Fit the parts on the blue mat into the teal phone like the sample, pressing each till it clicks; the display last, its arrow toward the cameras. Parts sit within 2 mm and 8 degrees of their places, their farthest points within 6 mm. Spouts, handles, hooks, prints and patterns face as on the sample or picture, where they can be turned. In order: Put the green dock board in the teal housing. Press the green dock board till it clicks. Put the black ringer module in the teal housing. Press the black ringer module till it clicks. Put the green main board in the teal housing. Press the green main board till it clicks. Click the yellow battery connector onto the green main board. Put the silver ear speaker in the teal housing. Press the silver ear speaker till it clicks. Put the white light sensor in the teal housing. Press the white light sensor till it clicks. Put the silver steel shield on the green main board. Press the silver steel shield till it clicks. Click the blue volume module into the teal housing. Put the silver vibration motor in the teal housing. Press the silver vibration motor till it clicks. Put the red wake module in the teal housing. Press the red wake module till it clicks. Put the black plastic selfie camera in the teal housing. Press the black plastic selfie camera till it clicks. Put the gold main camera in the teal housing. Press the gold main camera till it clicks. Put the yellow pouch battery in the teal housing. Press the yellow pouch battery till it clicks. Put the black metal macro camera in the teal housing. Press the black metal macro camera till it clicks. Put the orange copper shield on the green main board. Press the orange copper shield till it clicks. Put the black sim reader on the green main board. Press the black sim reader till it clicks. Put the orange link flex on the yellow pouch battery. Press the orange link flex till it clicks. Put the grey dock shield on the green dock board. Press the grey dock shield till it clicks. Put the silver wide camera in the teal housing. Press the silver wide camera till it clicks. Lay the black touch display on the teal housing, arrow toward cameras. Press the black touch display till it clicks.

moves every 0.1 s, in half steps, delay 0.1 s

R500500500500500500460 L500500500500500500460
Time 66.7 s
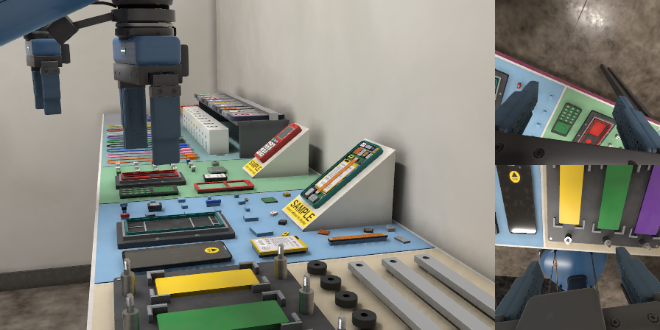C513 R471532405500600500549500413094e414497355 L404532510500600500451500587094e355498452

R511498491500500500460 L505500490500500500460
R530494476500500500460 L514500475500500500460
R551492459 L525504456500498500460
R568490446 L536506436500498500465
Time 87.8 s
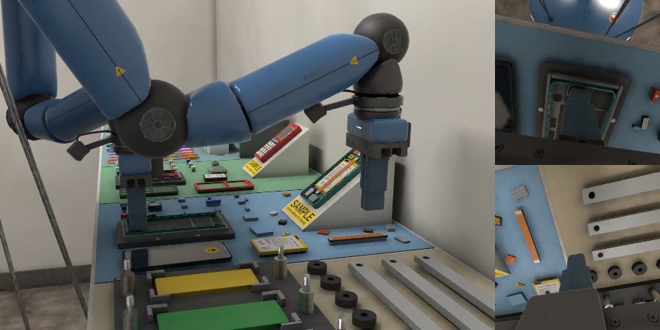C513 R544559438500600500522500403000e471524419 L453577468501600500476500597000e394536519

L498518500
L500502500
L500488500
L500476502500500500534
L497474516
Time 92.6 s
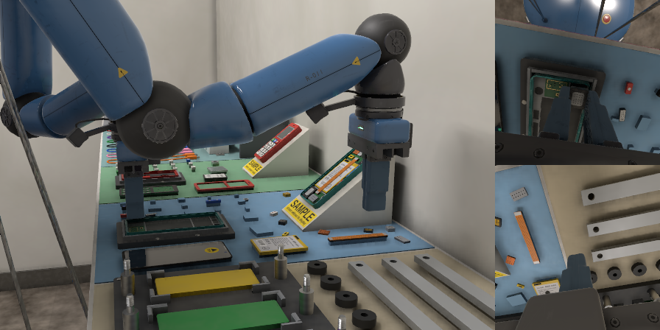C513 R545559438500600500522500403000e471524418 L451573474500600500476500597021e390535521

L500506500
L500506500500498500500
L500506500
L500506500
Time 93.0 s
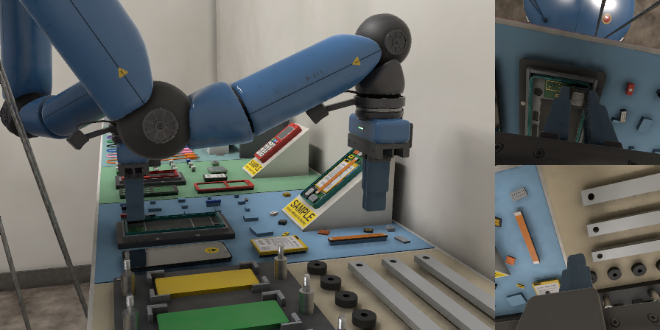C513 R545559438500600500522500403000e471524418 L451574474500600500476500597021e390535522

L500504500500500500510
L498502500500500500506
hold
L500500500
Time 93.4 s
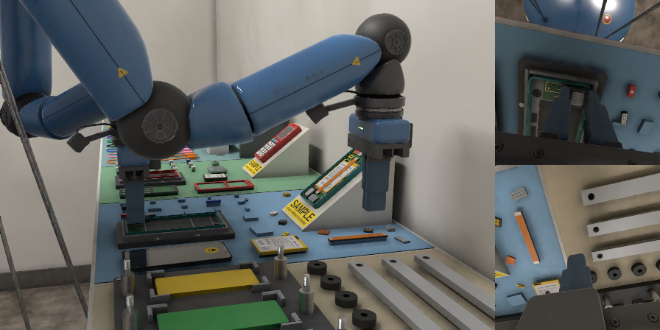C513 R545559438500600500522500403000e471524418 L451575474500600500476500597021e389535522

hold
L500498500
L500496500500500500473
L502496500
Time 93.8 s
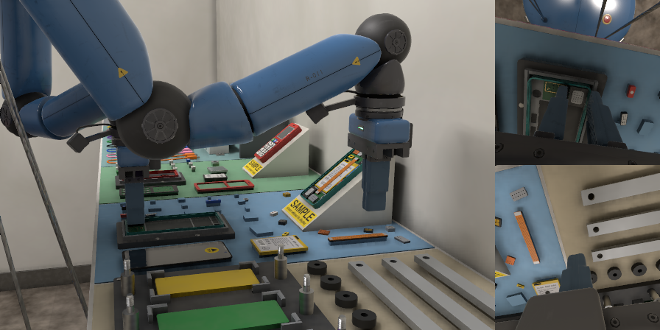C513 R545559438500600500522500403000e471524418 L451575474500600500476500597027e389535522

L504500502
hold
hold
L500502500
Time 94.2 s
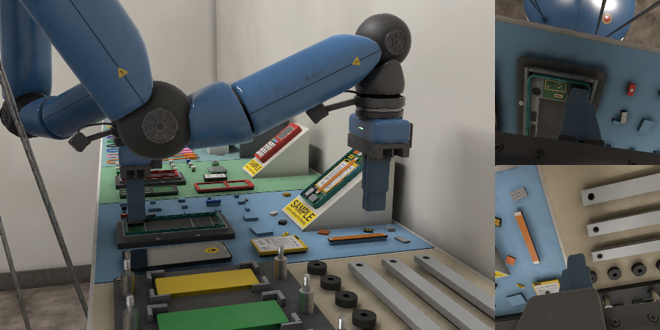C513 R545559438500600500522500403000e471524418 L451575474500600500476500597000e389535521

L500506500
L500512500
L500518500
L500526500
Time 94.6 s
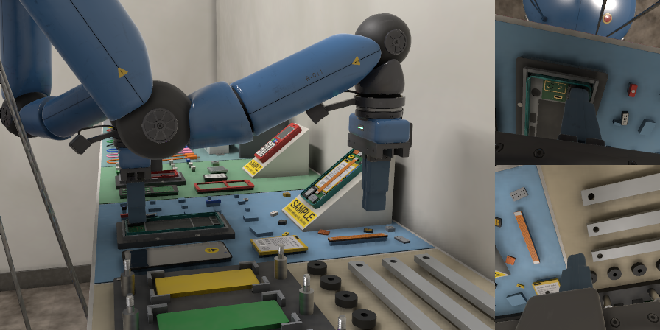C513 R544559438500600500522500403000e471524419 L452576474500600500476500597000e389535521

L500532500
hold
hold
hold
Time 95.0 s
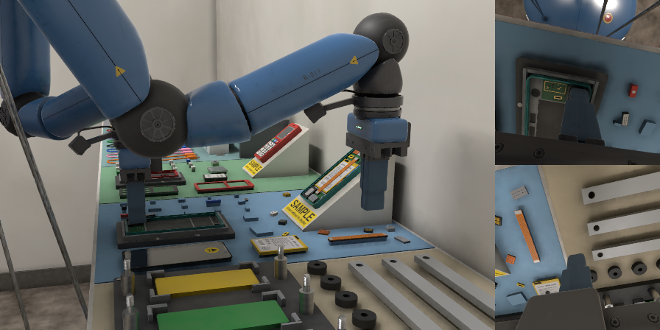C513 R544559438500600500522500403000e471524419 L452576474501600500476500597000e389535521

hold
L500516500
L500500500
L500490500
L502480500500502500540
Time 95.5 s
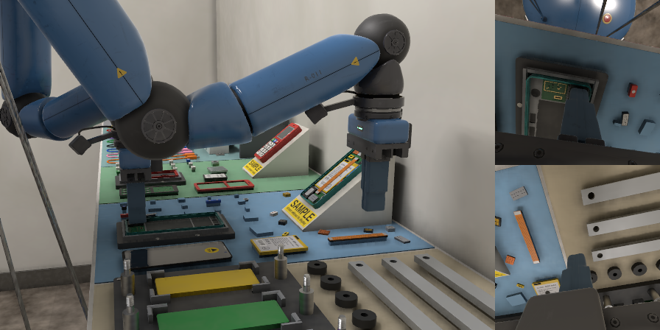C513 R544560438500600500522500403000e471524418 L452576474500600500476500597000e390535521

L512480507500508500540
L525484516500514500540
L544490527500520500540
L560498536500528500534
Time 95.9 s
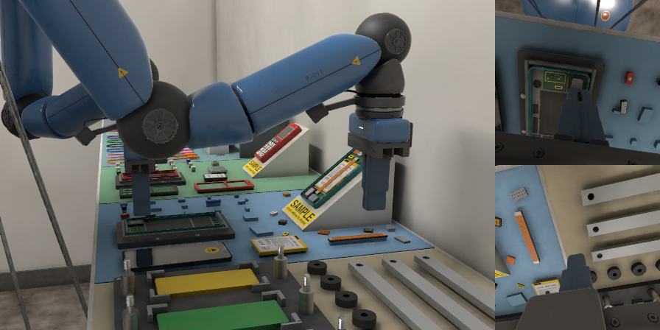C513 R544559438500600500522500403000e471524418 L454572476500600500481500598010e391535519

L569500541500532498500
L571500543500534498500
L573500545500536500500
L573500545502536500500
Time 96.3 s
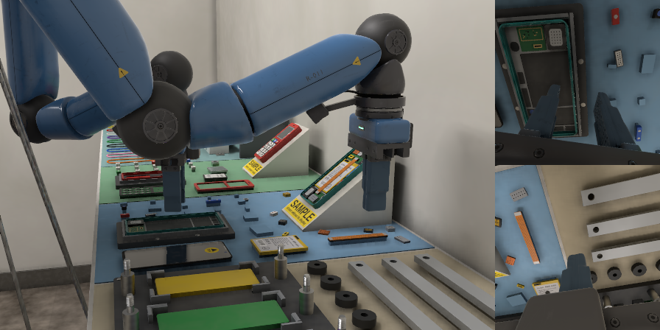C513 R545559438500600500522500403000e471524418 L469572484500600499504501600044e398536514

L573500543502534498500
L573500543500534498500
L573500543500536500500
L573498545502536500500
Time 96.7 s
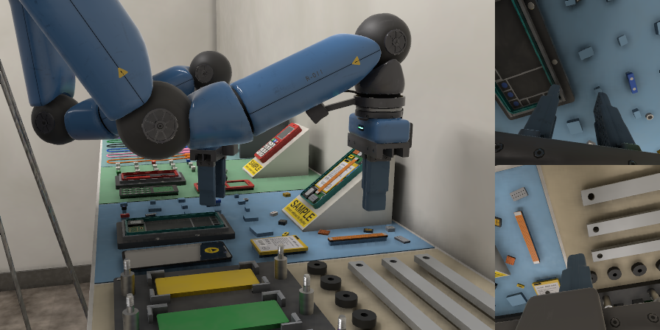C513 R545559438500600500522500403000e471524419 L485572494500600499530501595044e410536510

L573498545502534498500
L573500543500534498500
L573500543500536500500
L573498543500536500500
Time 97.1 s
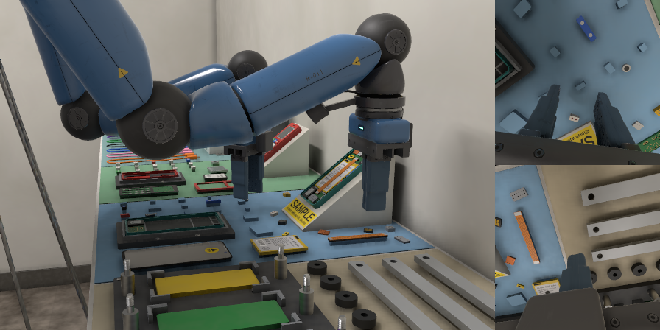C513 R545559438500600500522500403000e471524419 L502572503500600500555500584044e425533510

L573498545500534498500
L573500545500534498500
L571500543502536498500
L571498543502536498500
